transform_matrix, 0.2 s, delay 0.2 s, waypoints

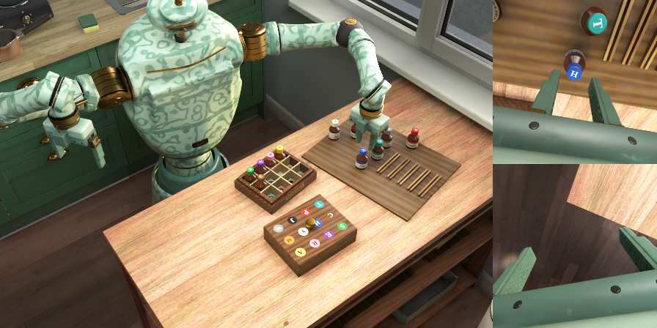R 362 -392 329, -1 1 -100, 74 67 0, 110. L 507 417 115, -1 0 -100, 96 28 -1, 38. Base. Camera 1412 -433 1237, -64 31 -71, 47 88 -4
right matrix: -0.669 0.743 -0.007 0.362 0.743 0.669 0.006 -0.392 0.009 -0.001 -1.000 0.329; gripper: 0.110
left matrix: -0.279 0.960 -0.010 0.507 0.960 0.279 0.002 0.417 0.004 -0.009 -1.000 0.115; gripper: 0.038
base: 0.000 0.000 0.000

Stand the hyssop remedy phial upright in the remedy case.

right matrix: -0.672 0.741 -0.006 0.363 0.741 0.672 0.008 -0.392 0.009 0.001 -1.000 0.329
left matrix: -0.286 0.958 -0.006 0.506 0.958 0.286 0.003 0.416 0.004 -0.004 -1.000 0.101
